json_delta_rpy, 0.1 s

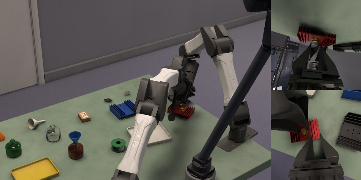R 368 -294 29, -19 61 -77, 96 28 -2, 25. L 328 -272 39, 23 -65 -73, 94 33 0, 28. Camera -668 960 1005, 62 -61 -50, -69 -72 2

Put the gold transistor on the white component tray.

{"right": {"grip": 0.21}, "left": {"position": {"x": 0.0, "y": 0.1, "z": -1.4}}}
